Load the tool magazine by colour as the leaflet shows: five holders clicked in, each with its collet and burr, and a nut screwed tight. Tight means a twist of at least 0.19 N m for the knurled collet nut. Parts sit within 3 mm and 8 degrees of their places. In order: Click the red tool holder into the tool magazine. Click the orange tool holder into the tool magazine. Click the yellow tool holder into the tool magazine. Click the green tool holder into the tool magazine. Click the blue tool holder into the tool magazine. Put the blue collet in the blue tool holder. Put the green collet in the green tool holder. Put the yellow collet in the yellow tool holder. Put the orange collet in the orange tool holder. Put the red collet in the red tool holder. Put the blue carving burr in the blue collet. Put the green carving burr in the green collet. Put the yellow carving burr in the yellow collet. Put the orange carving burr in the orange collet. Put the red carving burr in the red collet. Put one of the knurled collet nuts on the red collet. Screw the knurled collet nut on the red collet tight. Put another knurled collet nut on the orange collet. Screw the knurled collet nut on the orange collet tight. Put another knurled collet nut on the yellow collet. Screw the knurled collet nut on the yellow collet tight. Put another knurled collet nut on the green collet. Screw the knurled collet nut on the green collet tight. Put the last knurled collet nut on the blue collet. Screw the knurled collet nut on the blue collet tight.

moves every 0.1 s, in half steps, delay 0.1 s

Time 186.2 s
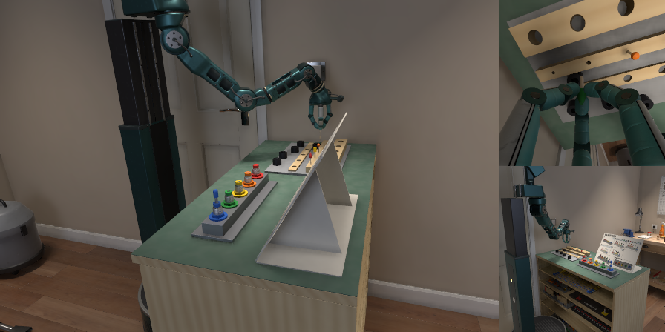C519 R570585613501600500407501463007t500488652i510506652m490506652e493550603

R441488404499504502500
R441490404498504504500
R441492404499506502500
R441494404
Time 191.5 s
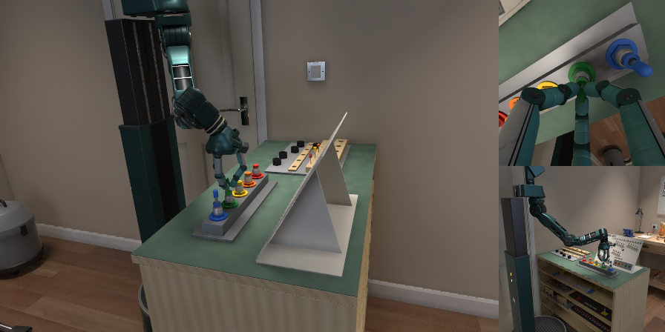C519 R479589475501600499401501484009t500487652i511506652m489506652e446548535

R500474500t500498500i502501500m498501500
R501454503t500495500i505503500m495503500
R507448508t500491500i508505500m492505500
R516454518
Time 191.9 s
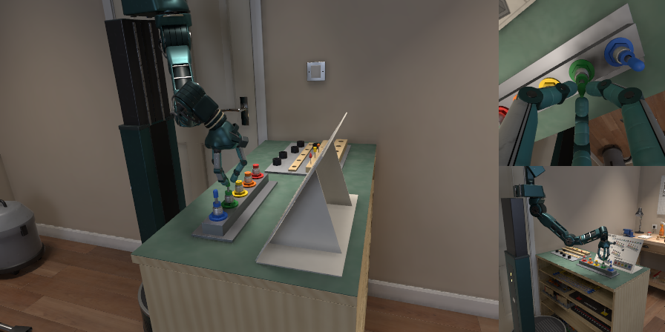C519 R479584475501600499401501484015t500483652i514508652m487508652e447547534

R532466539m495503500
R548478562501502503500
R559490576
R565498583500502500500
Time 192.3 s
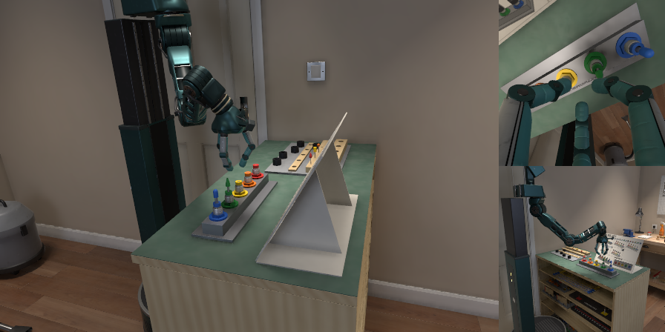C519 R485576483501600499401501485031t500476652i520512652m480512652e450549537

R565504583
R565508583502502501500
R564512581502502501500
R564514581
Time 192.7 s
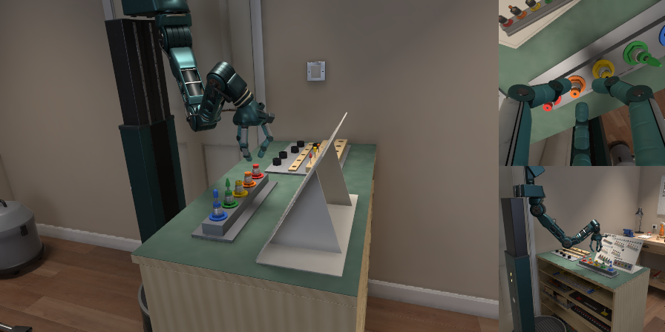C519 R499576501500600499401500486031t500476652i520512652m479512652e457556547

R565516582500502500500
R565516583502504501500
R563514583
R563514583501502498500
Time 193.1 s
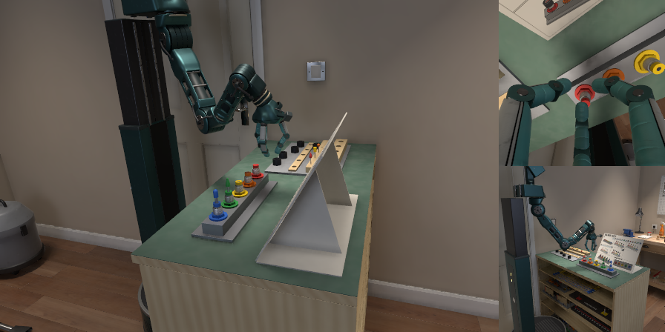C519 R513579518499600499401499488031t500476652i520512652m479512652e463560558

R564514581
R564514581500502500500
R565514583500502500500
R565514583
